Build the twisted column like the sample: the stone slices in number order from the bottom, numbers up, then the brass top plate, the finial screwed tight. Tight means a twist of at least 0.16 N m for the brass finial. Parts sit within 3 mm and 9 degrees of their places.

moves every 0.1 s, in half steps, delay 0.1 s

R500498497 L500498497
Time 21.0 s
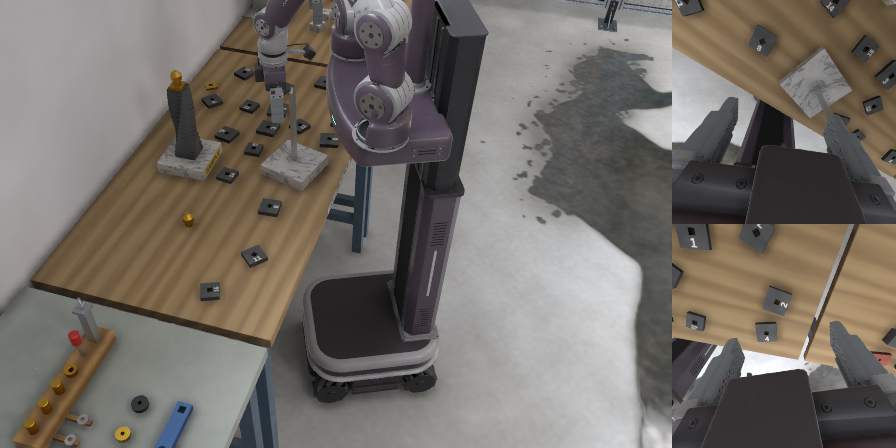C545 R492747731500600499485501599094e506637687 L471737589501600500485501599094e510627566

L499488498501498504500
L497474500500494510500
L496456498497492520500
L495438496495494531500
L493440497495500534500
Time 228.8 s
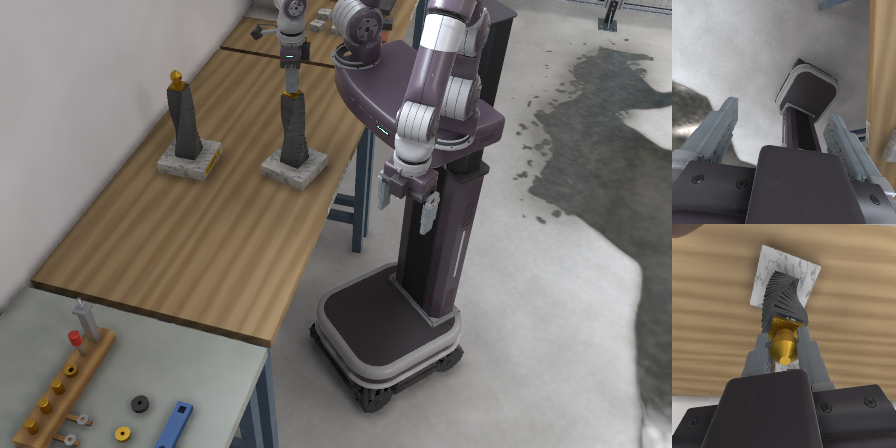C545 R480737616500600500500500400029e516623633 L543729488500600500424500565094e562624534

hold
hold
hold
R501500502500546500500
R501500502497592500500
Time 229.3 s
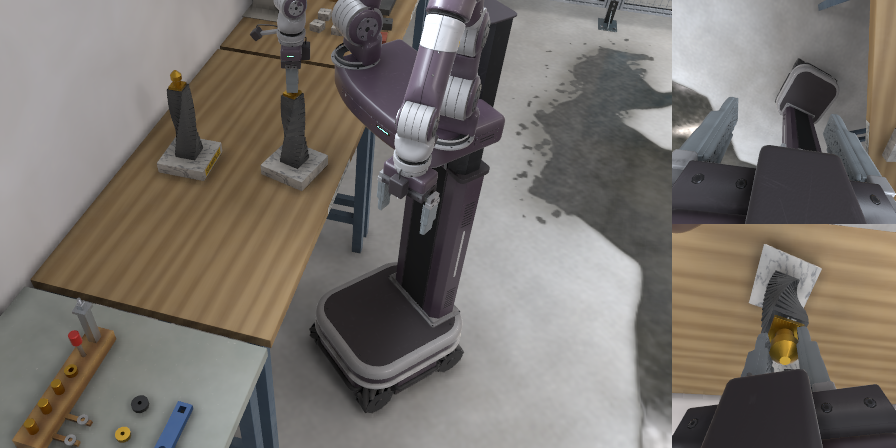C545 R480737615500600500486500401029e516623633 L543729488500600500424500565094e562624534

R501500502497604500500
R502500503500604500500
R502500503500606500500
R502500503500608500500
R502500503500606500500
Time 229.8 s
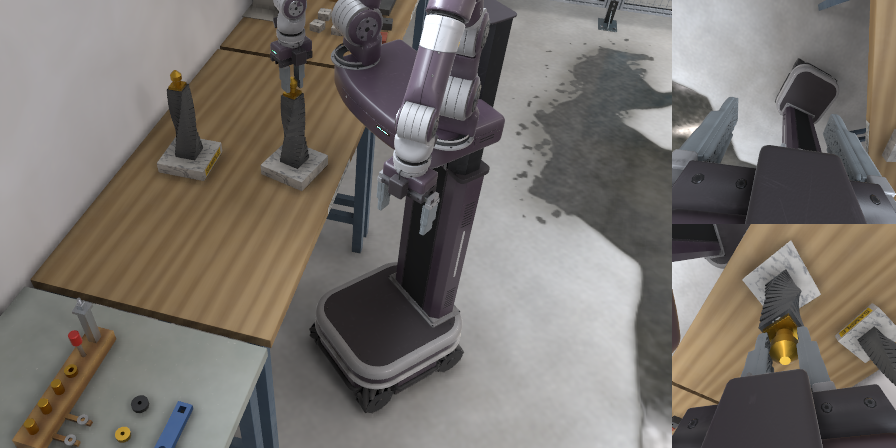C545 R480737615500600500408500460029e516623633 L543730487500600500424500565094e562624534

R504500505500606500500
R504500505498606501500
R504500505498606501500
R504500505499608498500
R505500504499608498500
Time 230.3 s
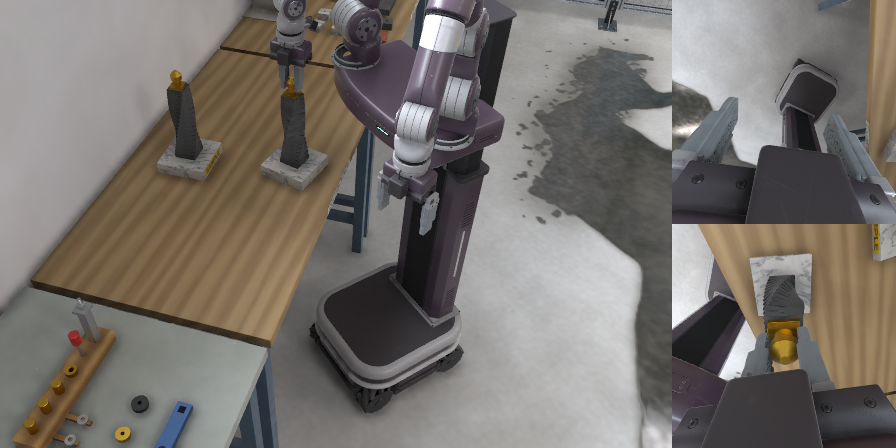C545 R479737615500600500425500566029e516623633 L543730487500600500424500565094e562624534

R505500504500606500500
R505500504499606498500
R505500504499606498500
R507500503499606498500
R507500503497606500500
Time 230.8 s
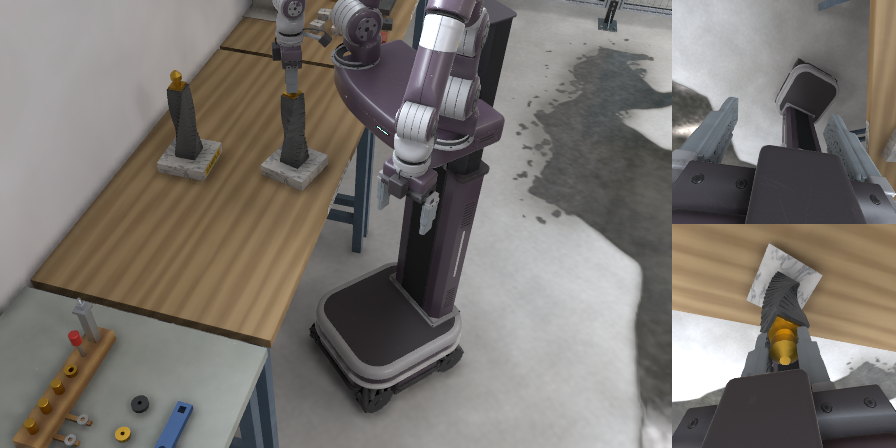C545 R479737616500600501508499600029e515623633 L543729488500600500424500565094e562624534

R507500503498606501500
R506500501500606500500
R506500501499598498500
R506500501497560500500
R506500501500520500500
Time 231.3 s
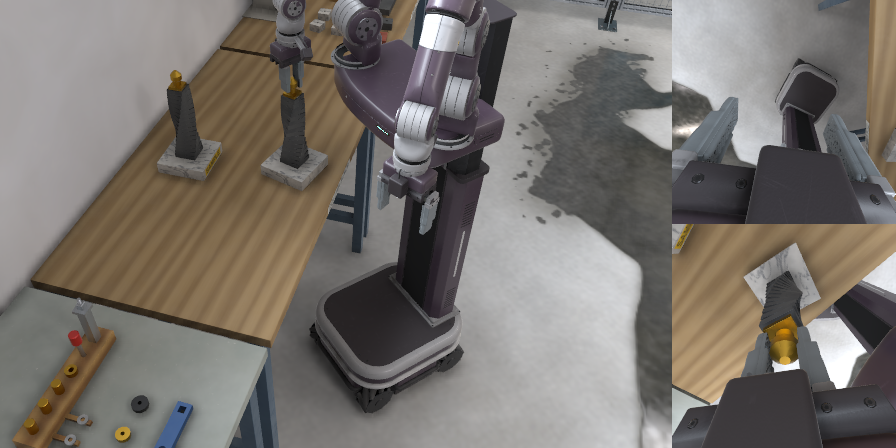C545 R479738616500600500581500559029e515623633 L543729488500600500424500565094e562624534

R506500501500504500500
hold
R506500501500504500500
R506500501499528498500
R506500501499552498500
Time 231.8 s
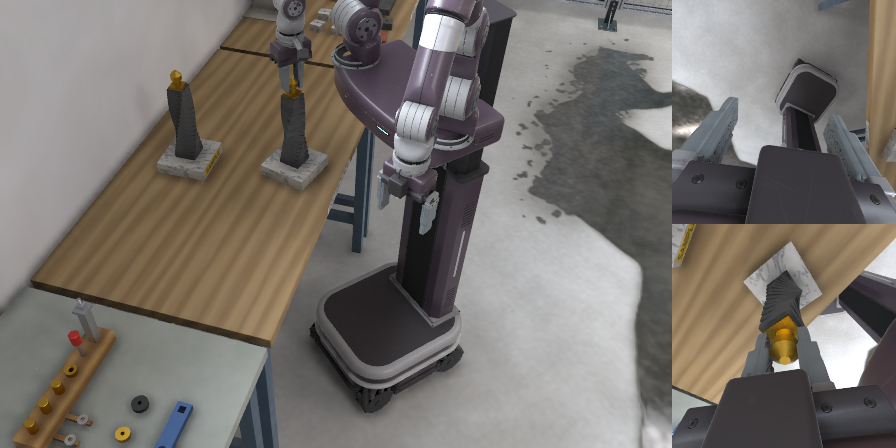C545 R479738616500600500587500549029e515623633 L543729488500600500424500565094e562624534

R504500499500558500500
R504500499500552500500
R504500499500544500500
R504500499500536500500
R503500500499524498500
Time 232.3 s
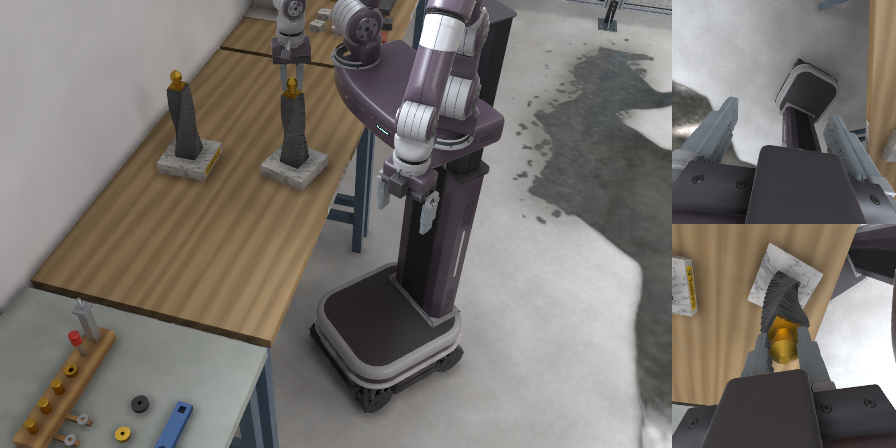C545 R480738616500600501600500506030e515623633 L543729488500600500424500565094e562624534

R504500502497514500500
R504500502498508501500
R502500503500506500500
R502500503502506499500
R504500502500506500500
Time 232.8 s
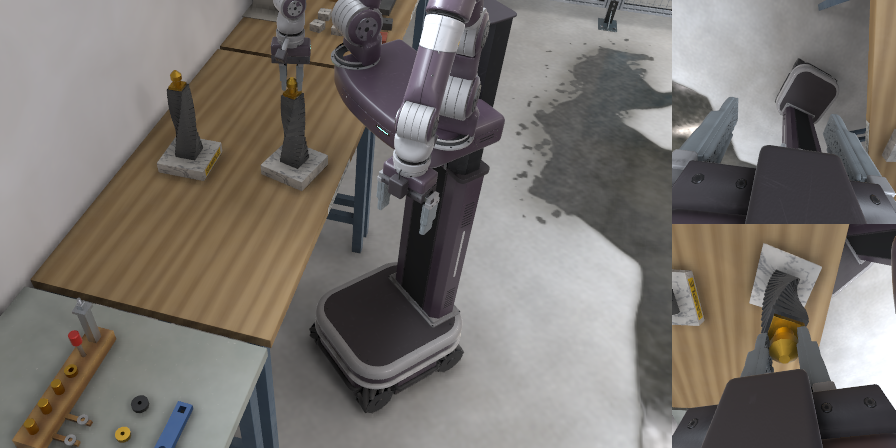C545 R480738615500600500600500498029e515623633 L543729488500600500424500565094e562624534

R504500502500504500500
hold
hold
R504500502500516500500
R504500502500532500500
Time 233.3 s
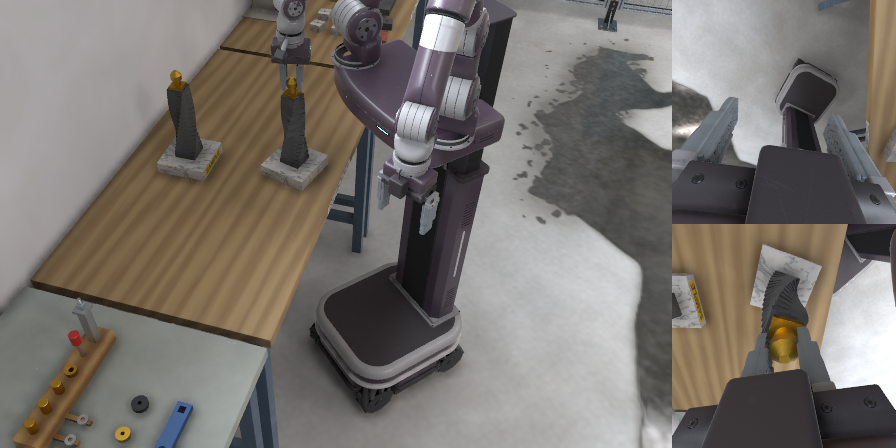C545 R480738615500600500600500491029e515623633 L543729488500600500424500565094e562624534

R504500502500534500500
R505500504499530498500
R505500504500522500500
R504500502500516500500
hold
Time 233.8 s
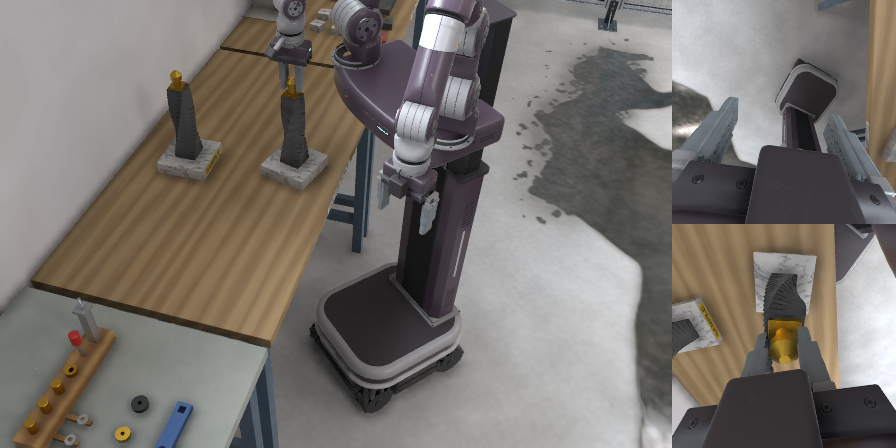C545 R480738615500600500595500467029e515623633 L543729488500600500424500565094e562624534

hold
R501498502500500500500
hold
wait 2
R501498502500500500521
hold
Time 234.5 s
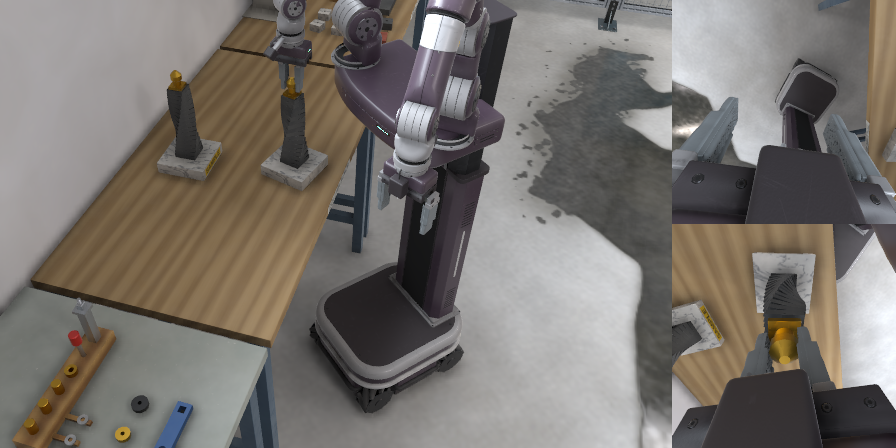C545 R480738616500600500595500467050e515623633 L543729488500600500424500565094e562624534

hold
hold
R500498500500500500510
R501484502500502500500
R502466503
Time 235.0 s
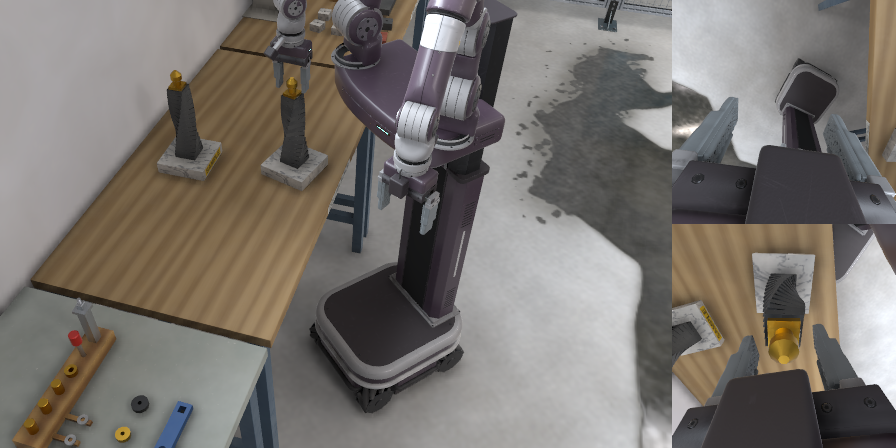C545 R480735616500600500594500466060e517622634 L543729488500600500424500565094e562624534

R498446521
R490430544
R482442570
R476464589
R476478586
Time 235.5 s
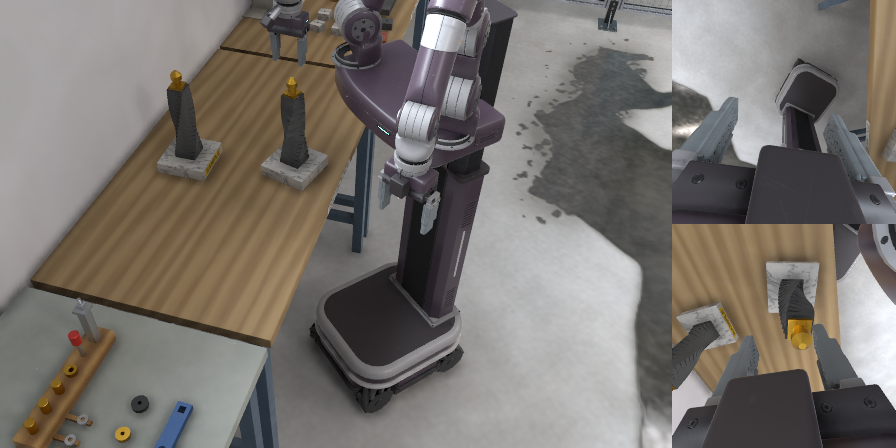C545 R476722629500600498594500466060e530621636 L544729488500600500424500565094e562624534

R480486571
R484490553504500499500
R491492536
R497496520
hold
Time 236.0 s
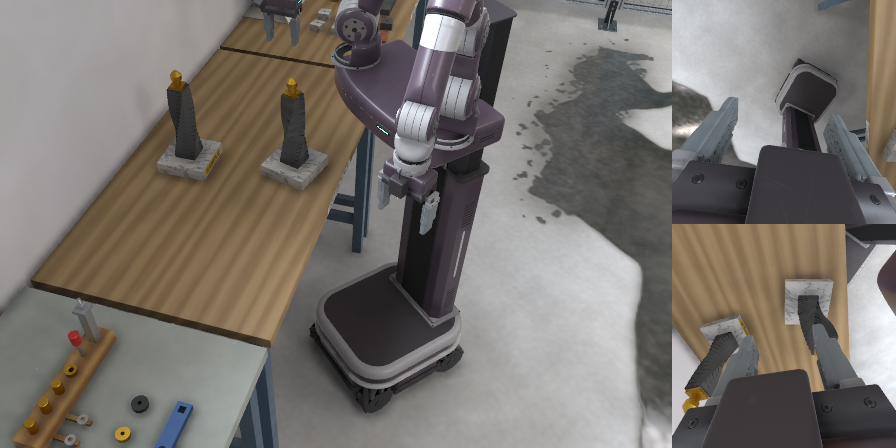C545 R472719642500600499594500466060e528620634 L543729488500600500424500565094e562624534

hold
hold
hold
hold
R498500501
hold
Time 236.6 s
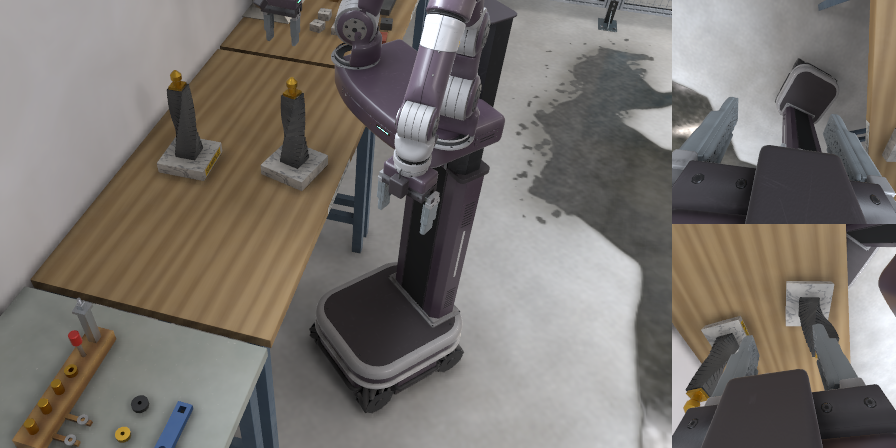C545 R472719642500600500594500466060e527620634 L543729488500600500424500565094e562624534

hold
hold
hold
R500500500
hold
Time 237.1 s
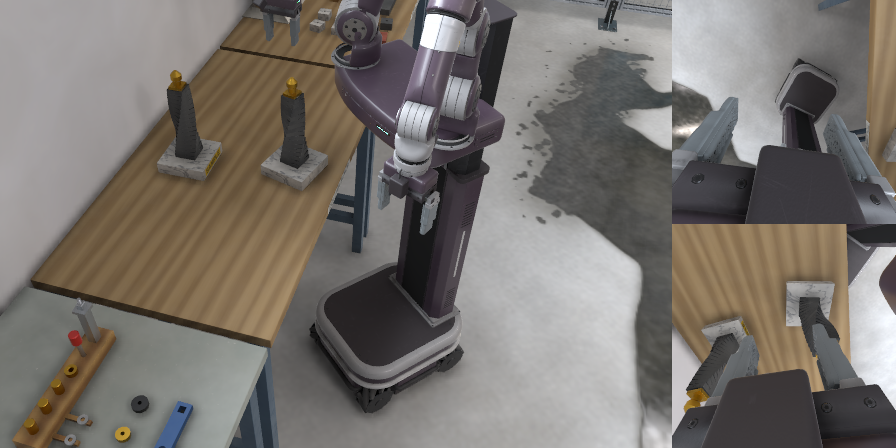C545 R472719642500600500594500466060e527620634 L543729488500600500424500565094e562624534

hold
hold
hold
hold
hold
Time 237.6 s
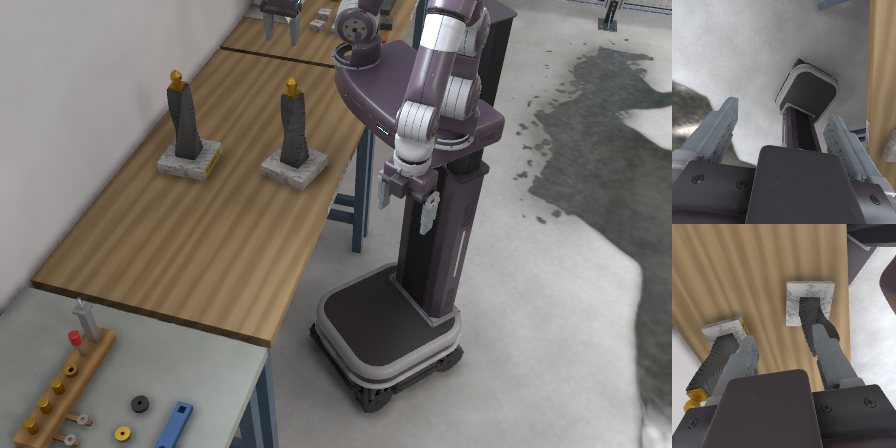C545 R472719642500600500594500466060e527620634 L543729488500600500424500565094e562624534

done
